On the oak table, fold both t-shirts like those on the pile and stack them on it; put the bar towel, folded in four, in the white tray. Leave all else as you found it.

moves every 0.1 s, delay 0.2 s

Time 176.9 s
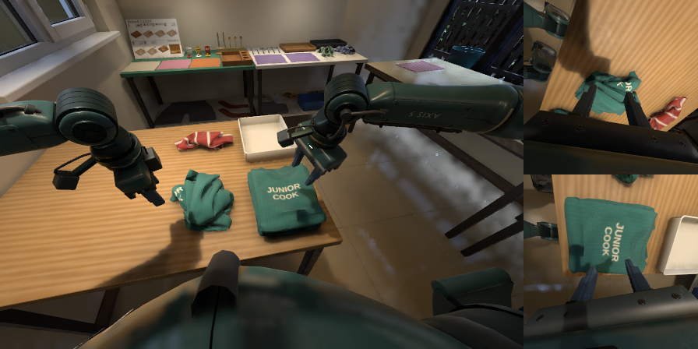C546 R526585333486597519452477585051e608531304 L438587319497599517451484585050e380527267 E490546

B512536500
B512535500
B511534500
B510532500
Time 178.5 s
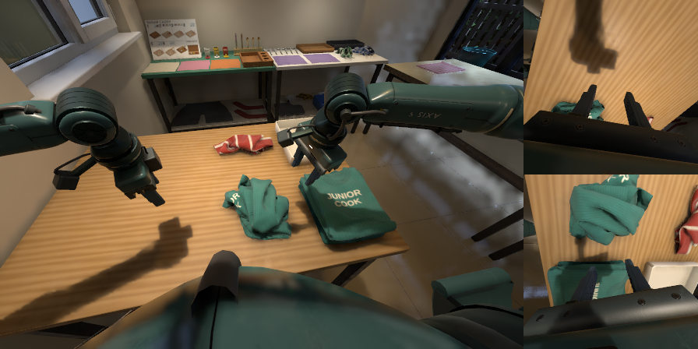C546 R526585333486597519452477585051e606531304 L438587319497599517451484585050e378527267 E490546

hold
R499501498499501500500 L504500505500504500500
R499503495499502500500 L508501511499508500500
R498505493498503499500 L512502518499512500500
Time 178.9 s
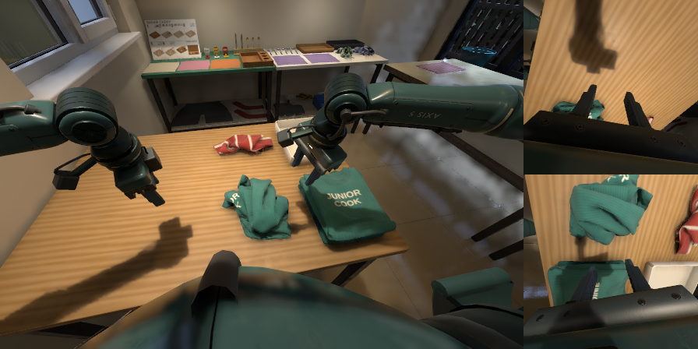C546 R526585333486597519452477585051e606531304 L438587319497599517451484586050e378527267 E490546

R497506492498503499500 L515502522499515500500
R496506491498504499500 L517502523499516500500
R497506490497504499500 L518502522499516500500
R497506490497504499500 L518503521499516501500
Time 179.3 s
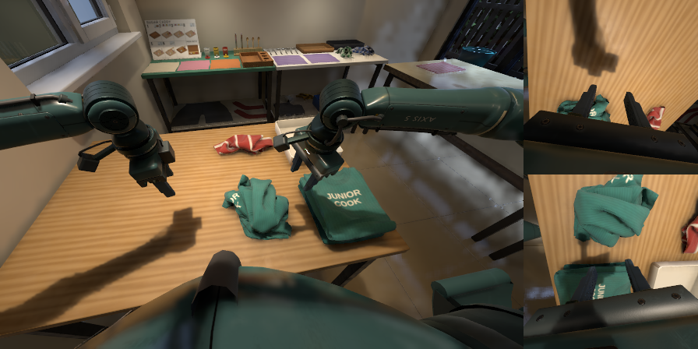C546 R525587330488598517456480587051e604532305 L444587327500599515469486594050e383527273 E490546

R497506490497504499500 L518503520499517501500
R497507491497504499500 L518503519499517500500
R496507491497504499500 L519504518499516500500
R496507491498504499500 L519504518499516500500e520502516
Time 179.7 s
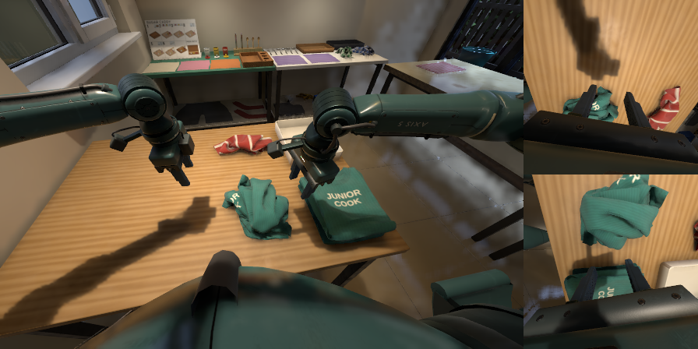C546 R524590326491599513461485591051e602532307 L452588337503599513494487599050e391529282 E490546

R497507491498504499500 L519504517499516500500e519501514
R497506491497504499500 L519504515500516499500e520503514
R496506491497504499497 L520505515500517499497
R496507491498504499500 L520506515501517498500
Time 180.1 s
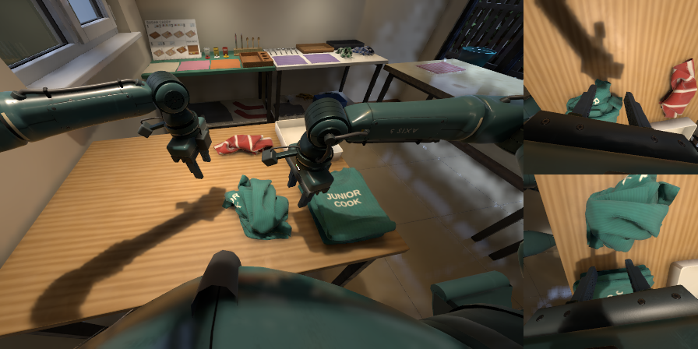C546 R522593322493599510467489594051e600534309 L460591344506599509518490598050e399530289 E490546

R497507491498504498500 L521505514501516498500
R497507491497504498500 L521506513501516498500
R497507491497504499500 L521507513501516498500
R496508492498504499500 L521507513501516499500
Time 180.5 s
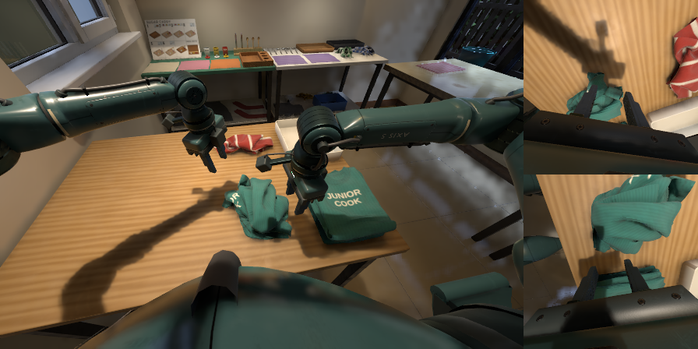C546 R521596318496600506472493596048e597535311 L469592351511599508542488590047e408532294 E490546

R496508491498504499497 L522507512501517499500
R497507491498504499500 L522508511500517498500
R497507492498504498500 L521509510500516498500
R497506494498503499500 L518507507501512499500e518503504
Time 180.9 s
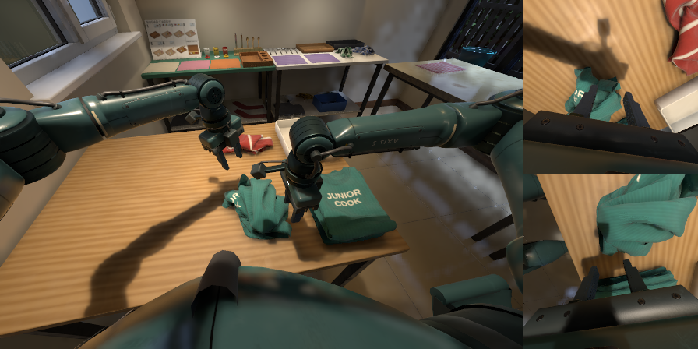C546 R519599314498600503479497598045e594536312 L479596356515599505563487576047e418536299 E490546

R498504496498502500500 L513504505501509499500
R499502497 L506502503
hold
L500500500
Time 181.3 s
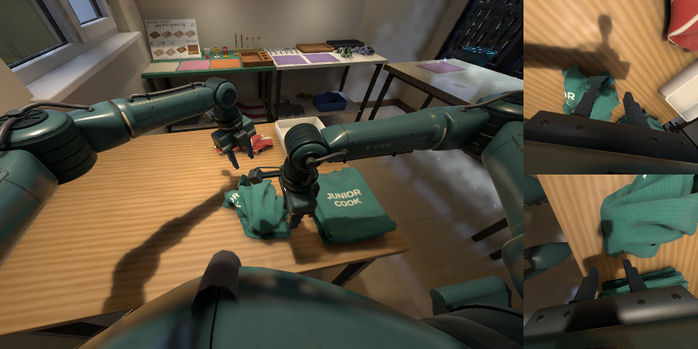C546 R518601312500600500483500598045e592538314 L485598359517599503575485564047e426539301 E490546

hold
L500500500500500500497
R500501500 L500501500500496500500
R500502500 L499501500499492500500
R500503500 L499501500498487500500
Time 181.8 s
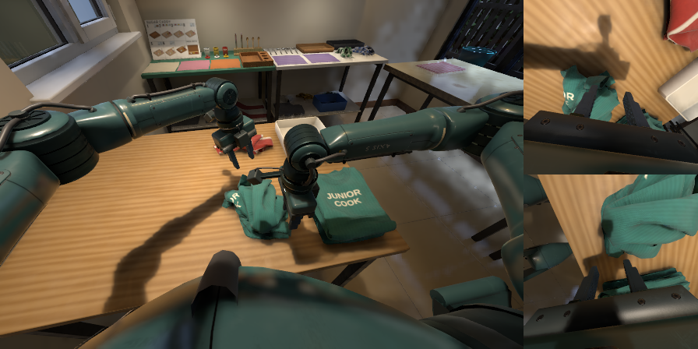C546 R518601311500600500483500598045e592538314 L485599359517598503575485565044e427539301 E490546

R501504501 L499502500497483500500
R501505500 L499502500497482500500
R501505500 L499502500497481500500
R501505500 L499502499497481500497e498497499
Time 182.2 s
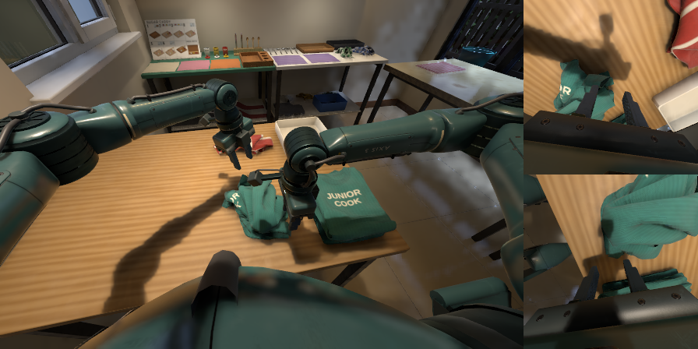C546 R518603312499600500483500598045e592538314 L485599359516599503559487580044e427539301 E490546

R501505500e500498500 L499502499497482500500
R500504500 L499501500498482500500
R500504500 L499501500498481500500
R501505500 L499502500497481500500
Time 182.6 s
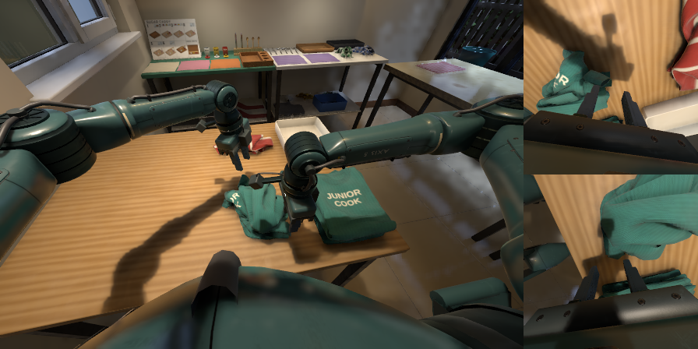C546 R518605312500600500483500598045e592540313 L485600359515599504534491594041e426539301 E490546

R501505500 L499502500497482500500
R501505500 L499502499497482500500
R501505500 L499502499497481500497
R500504500 L499502500497481500500
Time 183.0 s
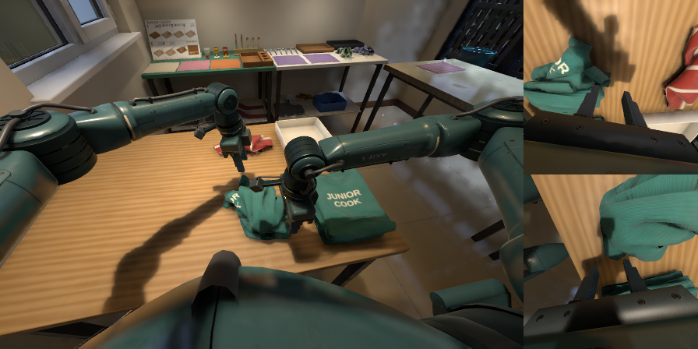C546 R519608312499600500483500598045e592540313 L484601359514599504506495600041e426539301 E490546

R500504500 L499502500497482500500
R500504500 L499501499497482500500
R501505500 L500501499497481500500
R501505500 L500502499497481500500e501497500
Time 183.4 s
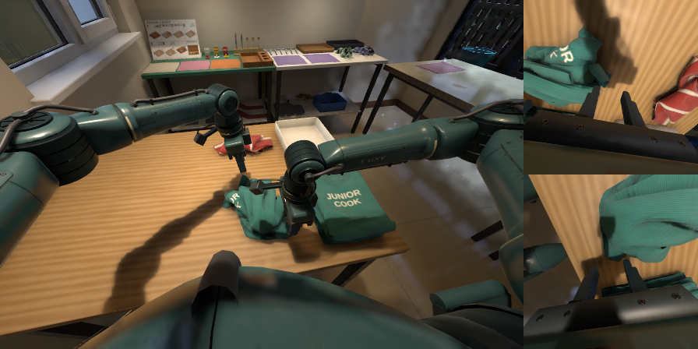C546 R519610311500600500483500598045e592541313 L484602359513599504477499597038e427539301 E490546

R501505500 L499502499497482500500
R501505500500500499500 L499501500497482500497
R500504500 L499502500497481500500
R500504500 L499502499498481500500
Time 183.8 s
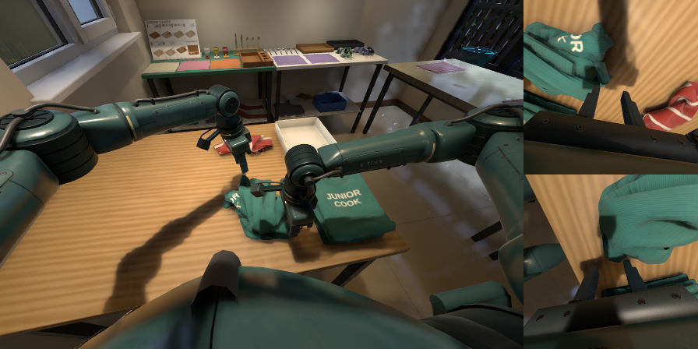C546 R519612311500600500483500598045e593542313 L483603358512599503451503587038e427539301 E490546

R501505500 L498502499498482501500
R501505500 L498502500497482500500
R501504500 L499502500497482500500
R500503500 L500501499498485500500
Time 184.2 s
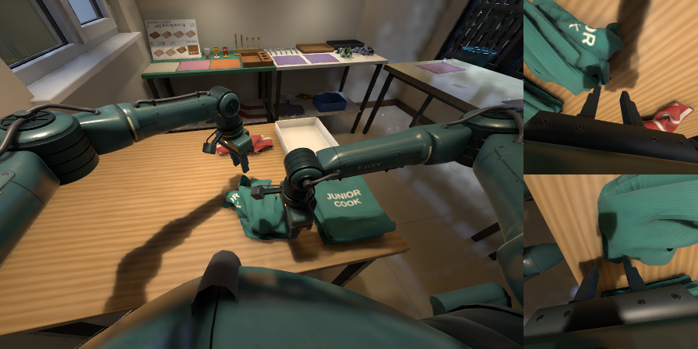C546 R519614312500600500483500598045e592543313 L483604358511599503428506569035e427539301 E490546

R500503500 L500501499498490500500e501497500
L499500500499495500500
hold
L500500500
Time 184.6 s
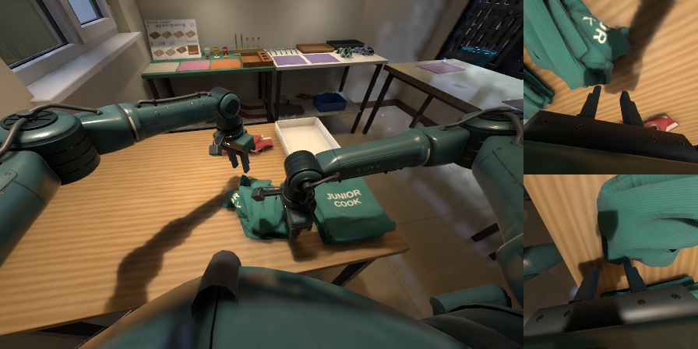C546 R520615312500600500483500598045e592544313 L483604358510599502416508554035e428539301 E490546

hold
L500501500500500500497
R500503500 L500503497
R500507499 L501506494500500501500
R500511499 L501510492500500502500
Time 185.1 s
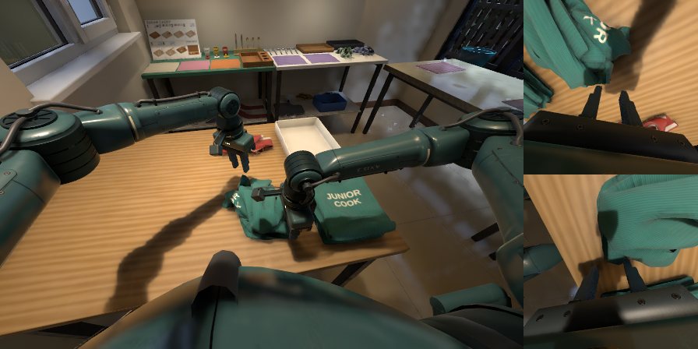C546 R520615312500600500483500598045e592544313 L483604358510599502416508553032e428539301 E490546

R500513500 L502514492499500503500
R500514500 L501516495
R500513499 L501517498500500501497
R500511500 L500517499500500500497
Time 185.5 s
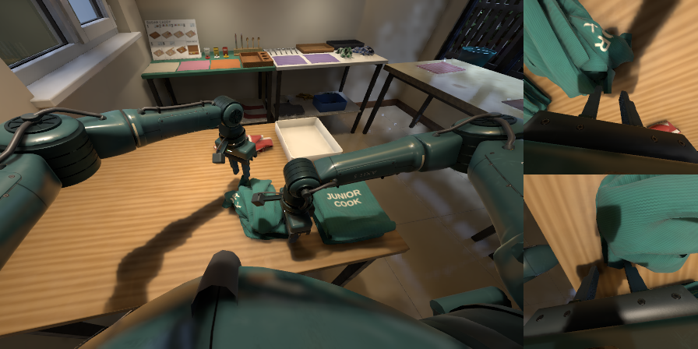C546 R520620311500600500483500598045e592546313 L483609355507600501415505553032e427540301 E490546

R500509500 L500517499
R500507500 L500515500
R500507500 L500511501
L500506501
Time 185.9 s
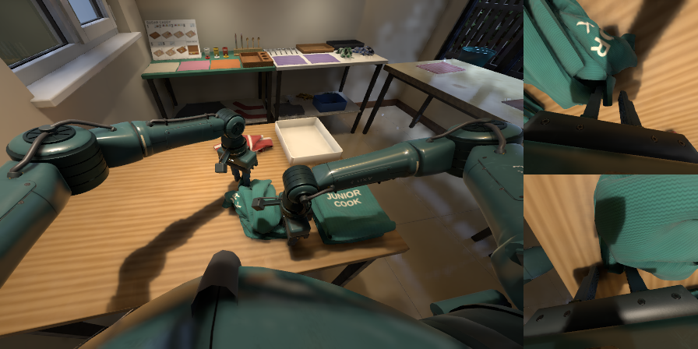C546 R519624312500600501483499598044e591549313 L483617354507600501415505553029e428544301 E490546

hold
R501507499
hold
hold
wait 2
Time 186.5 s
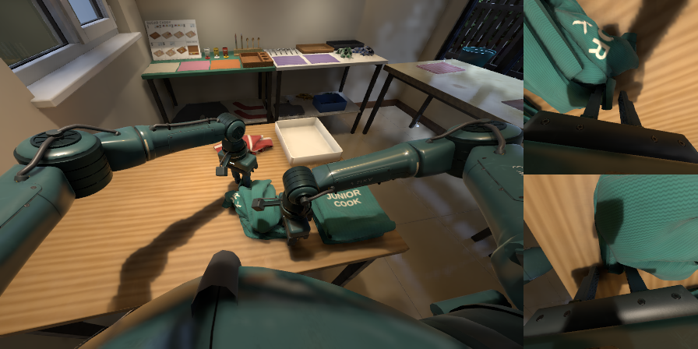C546 R519624312500600502483498598044e591549313 L483619354507600501415505553029e429546301 E490546

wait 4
L500501501
hold
hold
hold
L500500501
hold
R500507500498500500493 L500500501500500500497
R500507501
R500507502498500499490 L500501501500500500496
R500506501
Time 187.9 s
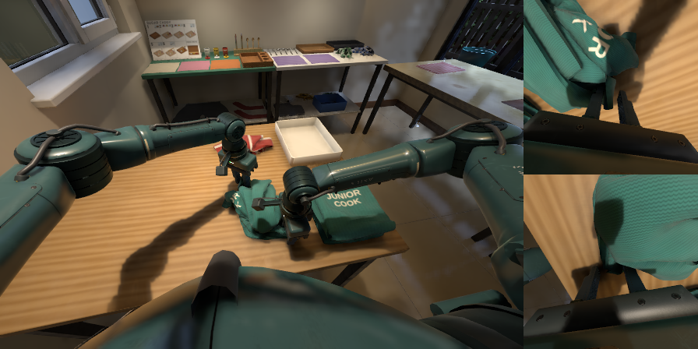C546 R519624312499600502483498599038e591549313 L483619355507600501415505553026e429546301 E490546

R501506501498500499493 L500501500500500500495
R500507502
R501507501497499499493 L500500500500500500496
R501507502
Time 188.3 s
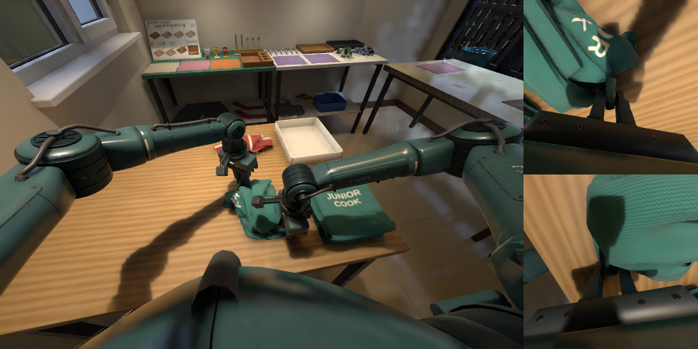C546 R519624314499600502483498599025e591549313 L483619354507600501415505553017e429546301 E490546

R501507501498500499493 L500500501500500500493
R500507502 L500500501500500500493
R500507501498500499494
R500507503499500499494
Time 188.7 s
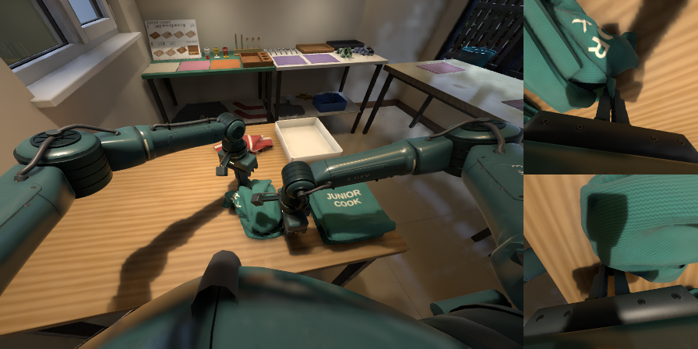C546 R519624315499600502483498598012e591549314 L483619354507600501415505553003e429546301 E490546

R501507501
hold
hold
R501507500499500500490
hold
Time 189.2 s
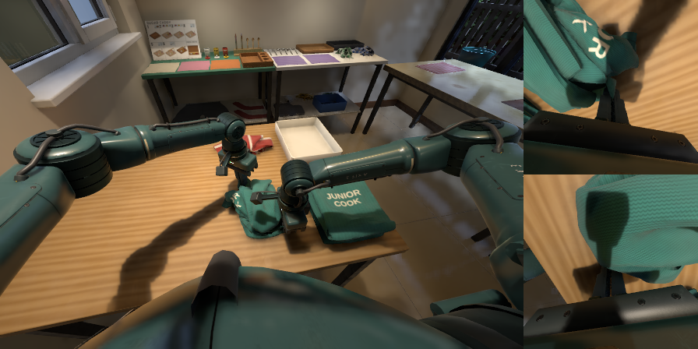C546 R518624316500600501482499598005e590549314 L483619355507600501415505553003e429546301 E490546

hold
R501500496 L495494501501499501500
R501491493500498500500 L490486501502497501500e490486500
R501479489501496501500 L485477501503495501500
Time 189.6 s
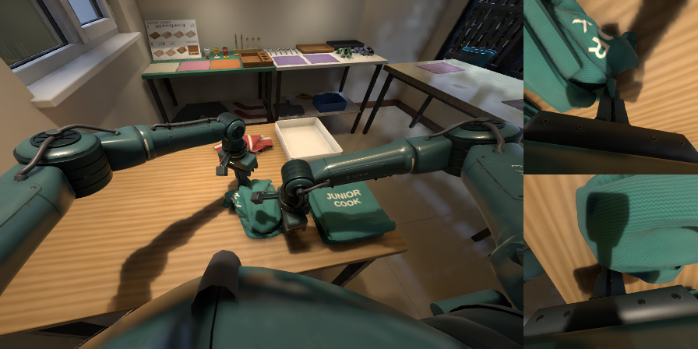C546 R518624316499600501482499598004e590549314 L483619355507600501415505553003e429546301 E490546

R500469488502496502500 L481472500503493502500
R499466491503495502500 L478470500504493502500
R498467495504494502500e505481499 L478471499504493502500
R497468499505492501500e501479501 L477472498505493502500
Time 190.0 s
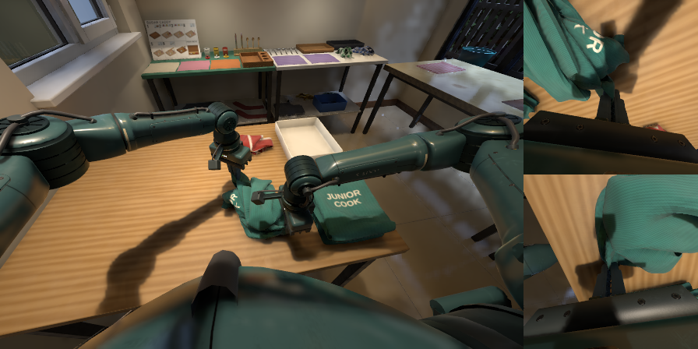C546 R519616312498600503478497598004e593545313 L477610355504600506412501547003e422539300 E490546

R495469502506490501500 L476472498506493501500e476479489
R494471504507489501500 L474473497506493501500
R493471506507489500500 L473474497506494501500
R493472508507489500500 L472476496506494501500
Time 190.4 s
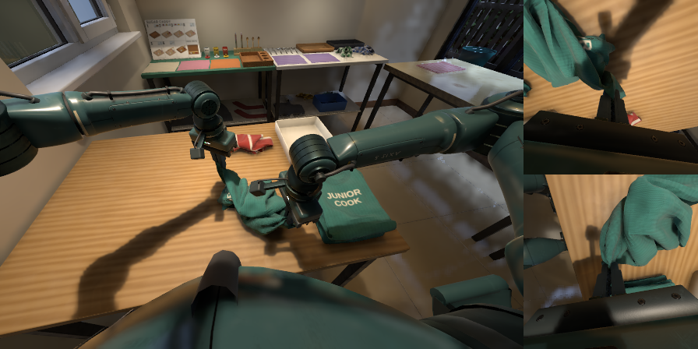C546 R517601311495599510467489594004e594536313 L467596354501599514407496537003e412530296 E490546

R492472509507489501500 L472474497506493500500
R493473509507490501500 L473474496506493500500
R494472510507490500500 L473475496506494501500
R494472511507489500500 L474475497506494501500
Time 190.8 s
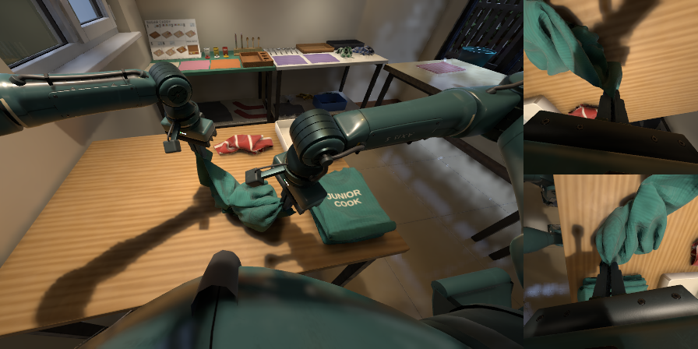C546 R514589314491598520452479585004e593530313 L455585352498597524404492527003e401524289 E490546

R495472512507489500500 L475474497507493500500e482488481
R497472513509490499500 L477474496508494498500e481489479
R498472514511490497500 L478474496508495497500e481493478
R497472515511490496500 L478474497508495496500e481495477
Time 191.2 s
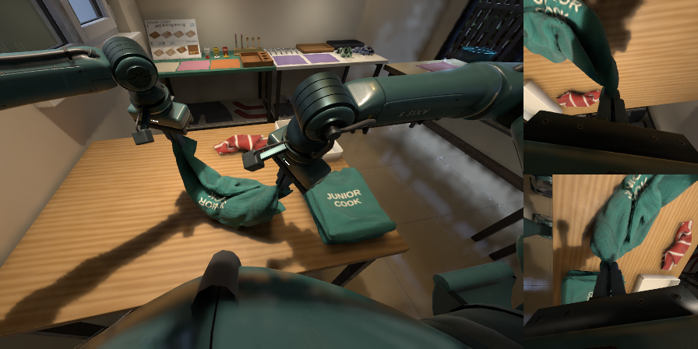C546 R512576319487595528439470573004e593524312 L443574351495594533402489517003e392519281 E490546

R497472517511490496500 L479473496508495496500
R497471518511490496500 L480473495509495496500
R497471519511490496500 L480473495509496496500
R497471521511490496500 L480474494509496496500
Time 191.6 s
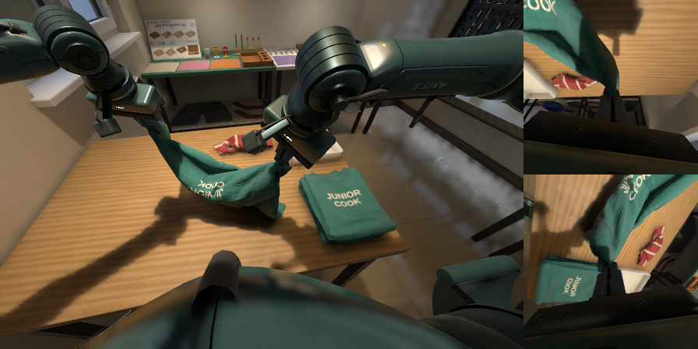C546 R511564325486590541427463557004e592518311 L434562349497589545401493508003e383516271 E490546

R496472522511490496500 L481473494509495496500
R496472523511490496500 L482473494508495496500
R496472524511490496500 L482473493508495496500
R496471526512490496500e500491496 L482473492509495496500
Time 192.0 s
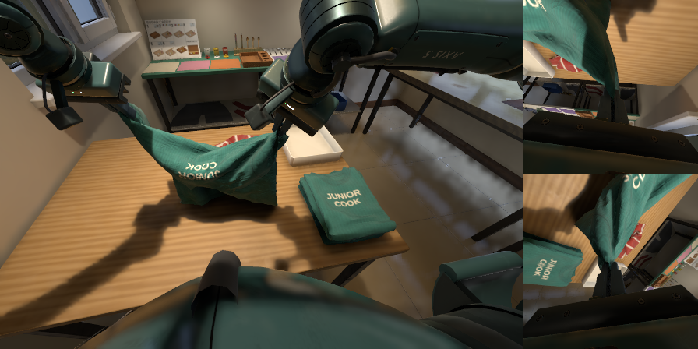C546 R509551335484583553417460539004e592513310 L425550346499582557400499500003e376517260 E490546

R495471526511490496500e500491496 L482473492509496495500
R495471527511490496500 L483473493509496495500
R495473527511491497500 L484474493508495496500e493501480
R497478523509492497500 L487478494507496497500e495499483
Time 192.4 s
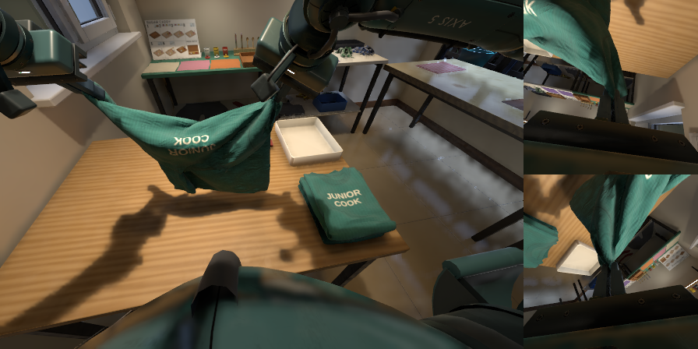C546 R507538346480575564410460519004e591509308 L417538343500574567400506493003e372518250 E490546

R498484516507494498500 L491485495505497498500
R498491508504497499500 L496493498
hold
L500500500
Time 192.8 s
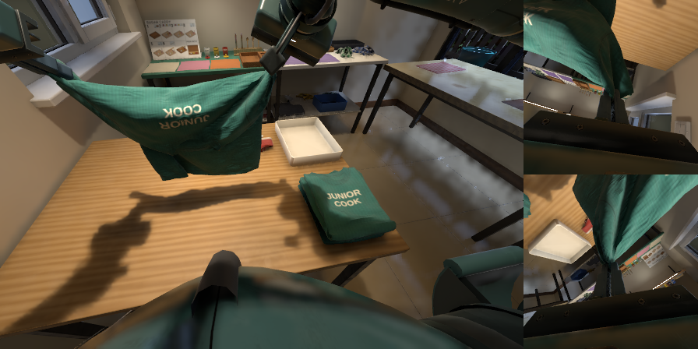C546 R505528355475566571407463503004e591508308 L412528340499567575401512489003e370518243 E490546

R500501500
hold
L500500500
hold
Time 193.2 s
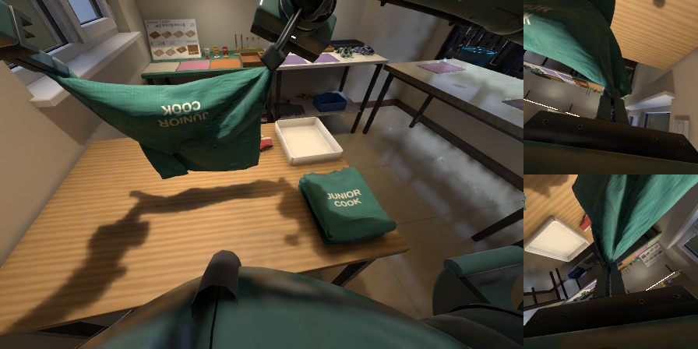C546 R505528356475566571407463502004e591508308 L411528340499566575401512488003e370518243 E490546

L500500499
hold
hold
hold
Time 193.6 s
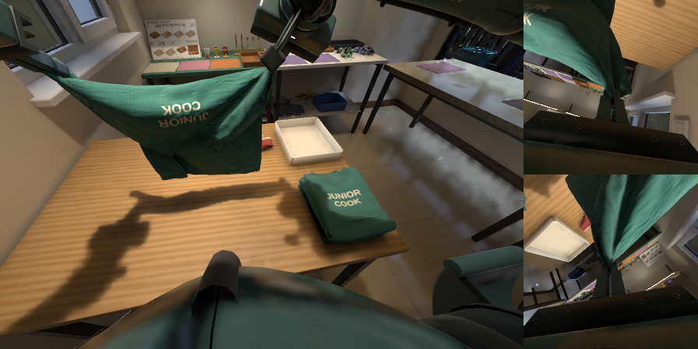C546 R505528356475566571407463502004e591508308 L411528340499566575401512488003e370518243 E490546

hold
hold
hold
hold
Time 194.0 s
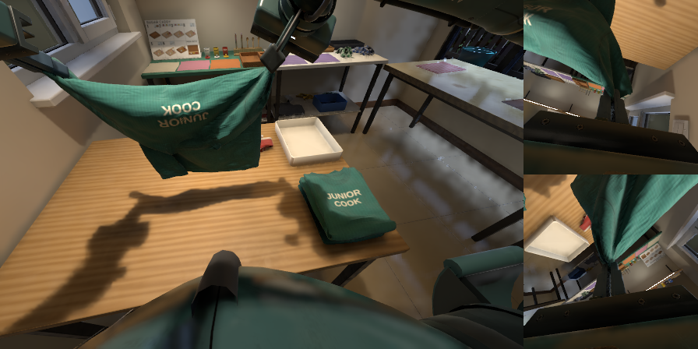C546 R505528356475566571407463502004e591508308 L411528340499566575401512488003e370518243 E490546

hold
hold
hold
hold
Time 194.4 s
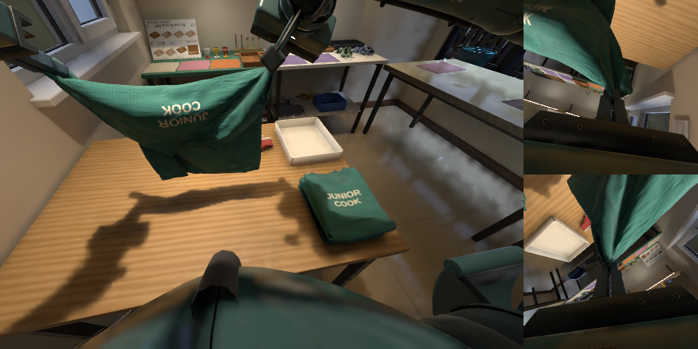C546 R505528356475566571407463502004e591508308 L411528340499566575401512488003e370518243 E490546

hold
hold
hold
hold
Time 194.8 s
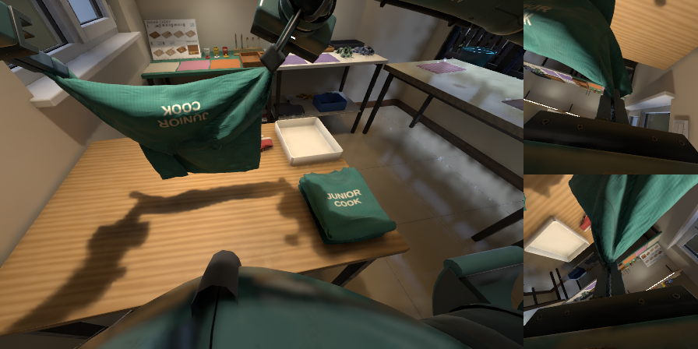C546 R505528356475566571407463502004e591508308 L411528340499566575401512488003e370518243 E490546

B504500500
B515500500
B529500500
B536500500
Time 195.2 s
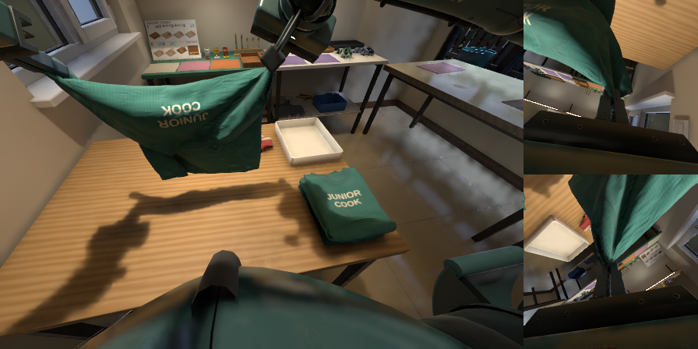C546 R505528356475566571407463502004e591508308 L411528340499566575401512488003e370518243 E490546

B532500500
B518500500
L501497497501500500500
hold
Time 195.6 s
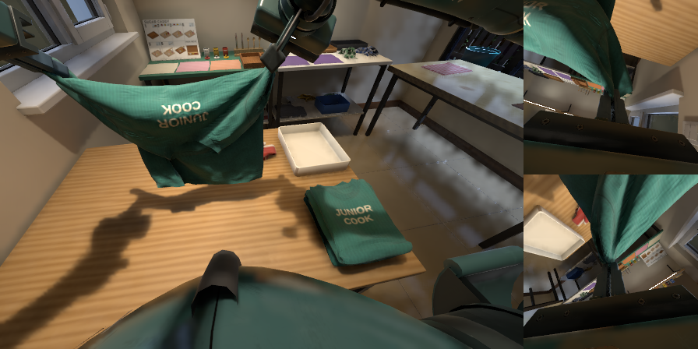C546 R505528356475566571407463502004e591508306 L411528340499567574401512488003e370518241 E490546

hold
hold
hold
hold
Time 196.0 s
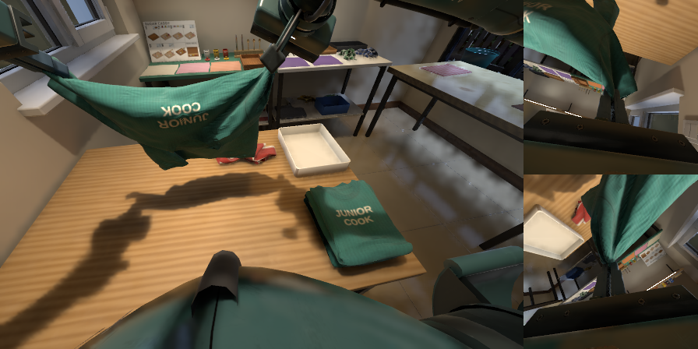C546 R505528356475566571407463502004e591508308 L411528340499566575401512488003e370518243 E490546

hold
hold
hold
hold
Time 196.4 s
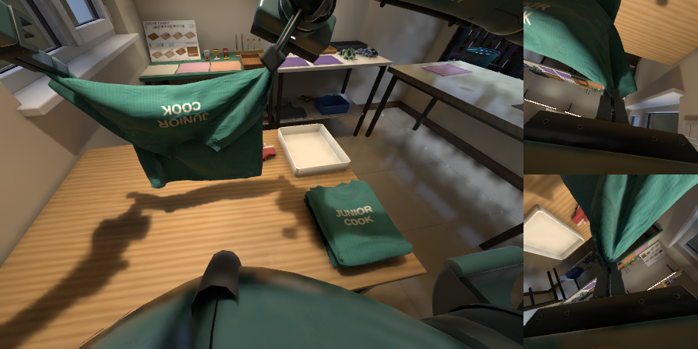C546 R505528356475566571407463502004e591508308 L411528340499566575401512488003e370518243 E490546

hold
hold
hold
R503500504500499499500 L505500493498500499500
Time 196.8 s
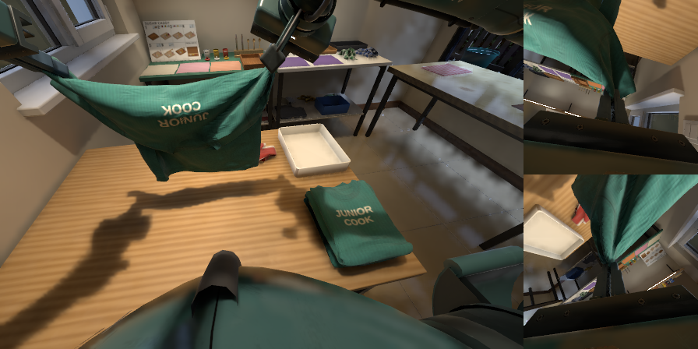C546 R505528356475566571407463502004e591508308 L411528340499566575401512488003e370518243 E490546

R506500508501498497500 L511501484496499497500
R509501513501497496500 L518501475495499496500
R511501516502497495500 L523501470493498495500
R511501517502497494500 L526501468492498494500
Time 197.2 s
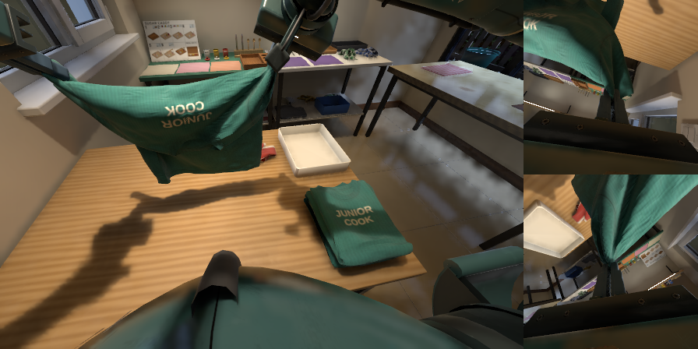C546 R507528358476566571406466500004e592509308 L415528335500569573402515487003e370518243 E490546

R510501517502497494500 L527501469492499494500
R509500515502497494500 L527502470492499494500
R508500514502496494500 L528502471491498494500e504488502
R507501513502496494500 L529501473491498494500
